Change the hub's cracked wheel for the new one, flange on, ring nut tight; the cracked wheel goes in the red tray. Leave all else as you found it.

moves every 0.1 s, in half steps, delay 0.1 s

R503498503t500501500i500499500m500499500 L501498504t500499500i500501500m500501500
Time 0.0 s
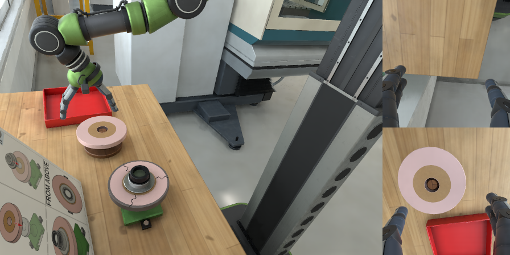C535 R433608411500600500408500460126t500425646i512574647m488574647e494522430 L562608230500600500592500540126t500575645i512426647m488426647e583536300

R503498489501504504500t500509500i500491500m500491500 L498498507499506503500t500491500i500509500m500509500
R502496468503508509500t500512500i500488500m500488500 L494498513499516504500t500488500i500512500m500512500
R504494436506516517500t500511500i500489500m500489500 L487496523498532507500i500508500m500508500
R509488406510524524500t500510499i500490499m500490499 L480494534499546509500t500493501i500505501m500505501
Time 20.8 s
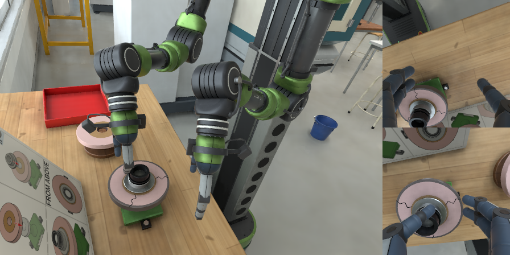C535 R471608361499600500463499593045t500473644i512535646m488534646e499563456 L515602342501600500501500400105t500561646i512440647m488440647e577577411

R572500514t500489501
R563500536
R536500551t500504500
R511500559t500507500
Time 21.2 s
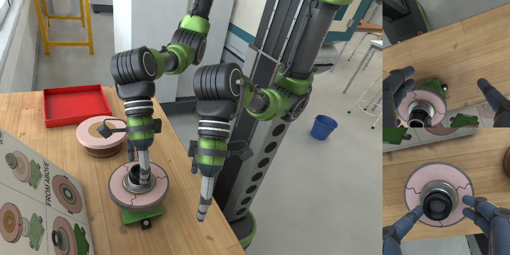C535 R481608360500600500462500593062t500455646i512535646m488534646e503565458 L516602341500600500501500400105t500561646i512440647m488440647e577577411

R486500559t500509500
R468502557t500511500
R444500542t500514500
R428500519t500513499
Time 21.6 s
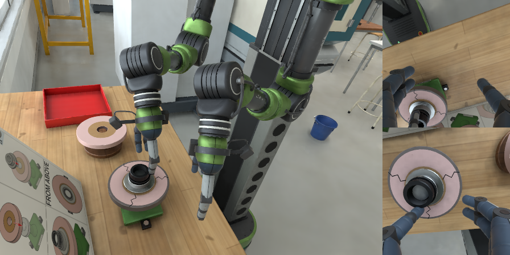C535 R482608369500600500460500592061t500456646i512535646m488534646e505568465 L516602342500600500501500400105t500561646i512440647m488440647e577577411

R426500486t500510499
R447502461t500503499
R477498444t500497500
R505496444t500495500
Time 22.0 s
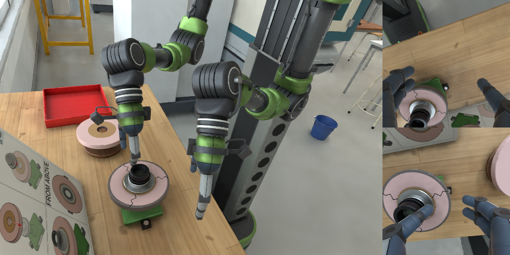C535 R471608369501600500462500592048t500470645i512535646m488534646e501567462 L515602342501600500501500400105t500561646i512440647m488440647e577577411

R529494453t500495501
R547496463t500492501
R559498481t500490501
R567500499t500490501
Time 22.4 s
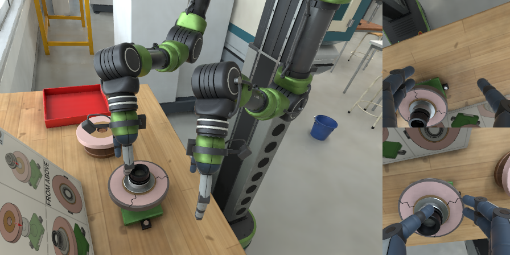C535 R471608361499600500463500593047t500470645i512535646m488534646e500563456 L515602342501600500501500400105t500561646i512440647m488440647e577577411

R568500522
R554500541
R531500555t500506500
R507500561t500508500
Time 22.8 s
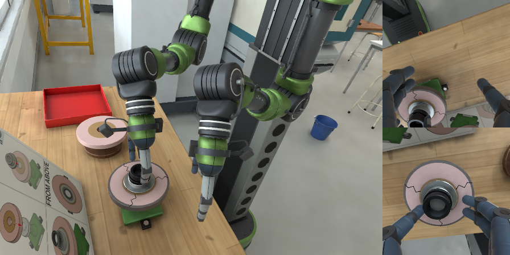C535 R481608361500600500462500593062t500456646i512535646m488534646e504565458 L516602341500600500501500400105t500561646i512440647m488440647e577577411

R482502561t500510500
R460502557t500513499
R439502539t500515499
R424500512t500513499
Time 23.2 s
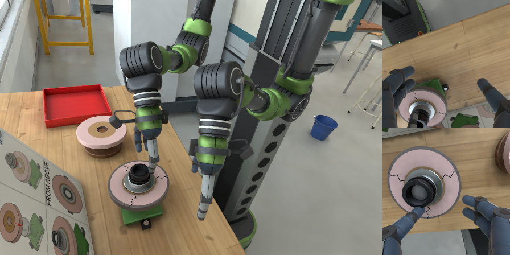C535 R482608369501600500460500592060t500458646i512535646m488534646e505569465 L516602342500600500501500400105t500561646i512440647m488440647e577577411

R430500479t500507499
R456500456t500499500
R488498445t500496500
R510496442t500494500
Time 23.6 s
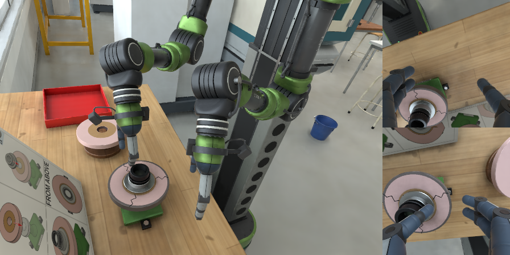C535 R471608368501600500462500592047t500470645i512535646m488534646e500566462 L515602342501600500501500400105t500561646i512440647m488440647e577577411

R517496442t500494501
R520496445t500491501
R544498460t500491501
R565498479
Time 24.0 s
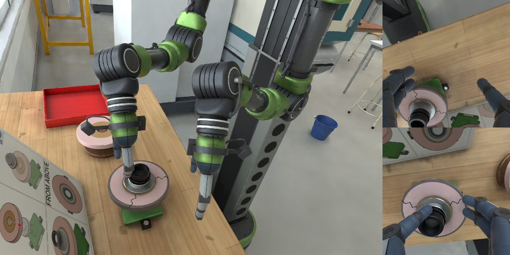C535 R471608359500600501462499593052t500466645i512535646m488534646e499561454 L515602342501600500501500400105t500561646i512440647m488440647e577577411

R559498493t500500501
R538498500t500502500
hold
hold
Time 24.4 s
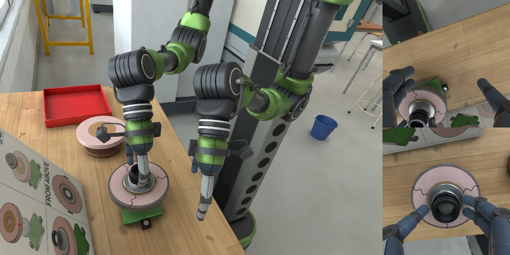C535 R480608356500600500462500592055t500463646i512535646m488534646e502562453 L516602342500600500501500400105t500561646i512440647m488440647e577577411

hold
hold
hold
hold
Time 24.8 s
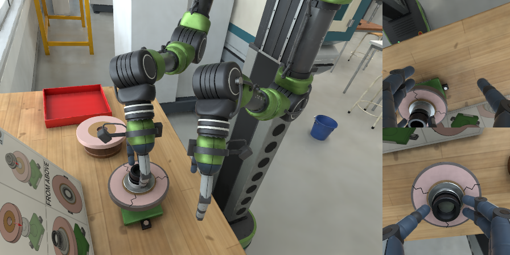C535 R480608356500600500462500592053t500464645i512535646m488534646e502562453 L516602342500600500501500400105t500561646i512440647m488440647e577577411

hold
hold
R501498502500524500500t500502500i500498500m500498500
R503498501500550500500t500508499i500494500m500494500
R503498501498572501500t500503500i500498500m500498500
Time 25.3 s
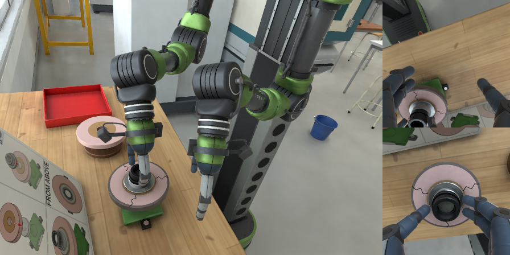C535 R480608356500600501471499596050t500466645i512533646m488533646e503562454 L516602342501600500501500400105t500561646i512440647m488440647e577577411

R503496501498576501500t500510498i500492499m500492499
R501496502498556501500t500497500i500501500m500501500
R501498502498532501500
Rt500495502i500504501m500504501
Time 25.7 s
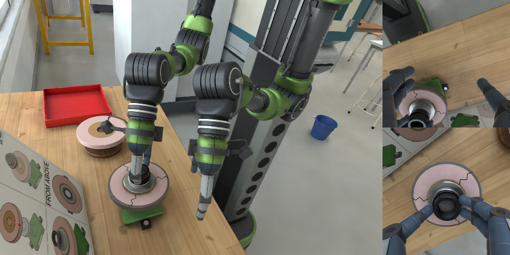C535 R480608356500600500504500600045t500468645i512530646m488530646e506564455 L516602342500600500501500400105t500561646i512440647m488440647e577577411

Rt500503501i500496500m500496500
Ri500497500m500497500
Rt500507498i500494499m500494499
Rt500515495i500488497m500488497
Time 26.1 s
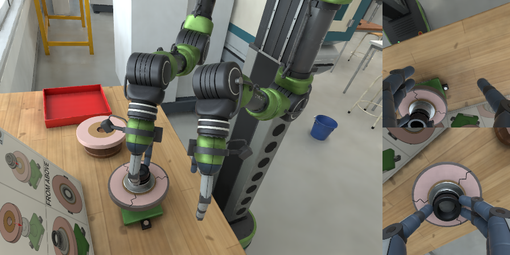C535 R480608356500600500506500600042t500470646i512529646m488529646e506564456 L516602342501600500501500400105t500561646i512440647m488440647e577577411

Rt500523492i500481495m500481495
Rt500523492i500481495m500480495
R501498504500494500500m500480494
R501498504500462500500i500481494
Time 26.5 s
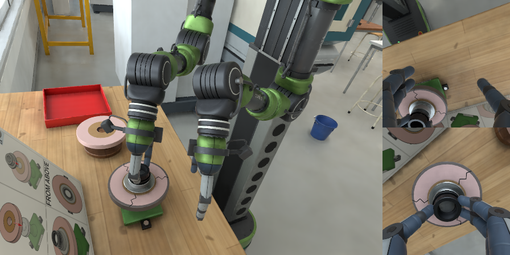C535 R480608356500600500506500600037t500473644i512527646m488527646e506564456 L516602342500600500501500400105t500561646i512440647m488440647e577577411

R501498504500424500500
R503498503500394500500
R503498503500378500500
R504496505499374498500
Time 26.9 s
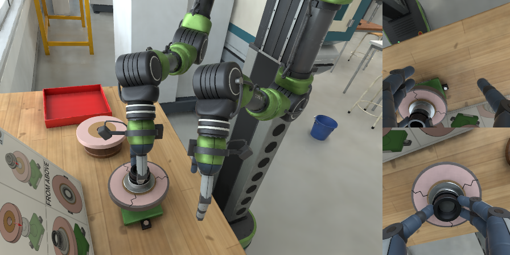C535 R480608356499600501468499595037t500473644i512526646m488527646e504563454 L516602342500600500501500400105t500561646i512440647m488440647e577577411

R504496505499378498500
R504492505499410496500
R504490505
hold
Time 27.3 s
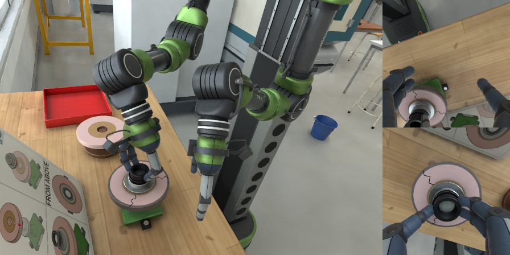C535 R481607356500600500418500558037t500473644i512526646m488527646e498556447 L516602342501600500501500400105t500561646i512440647m488440647e577577411

R501494504500494500500
hold
R501496502
hold
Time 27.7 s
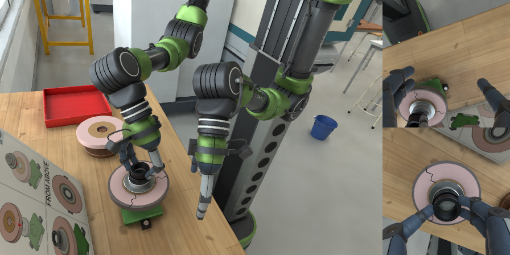C535 R481607356500600500417500555037t500473644i512526646m488527646e498556446 L516602342500600500501500400105t500561646i512440647m488440647e577577411

hold
R501494504
R502490506
R506480517
R512472530
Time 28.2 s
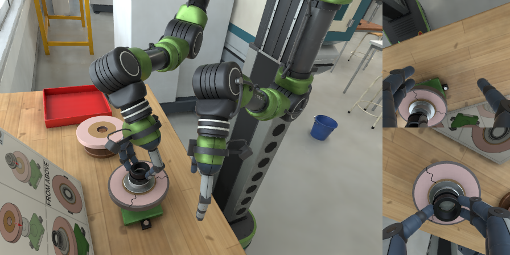C535 R481606356500600500417500555037t500473644i512526646m488527646e498556446 L516602342500600500501500400105t500561646i512440647m488440647e577577411

R523472556
R533480580
R542496602
R546514613
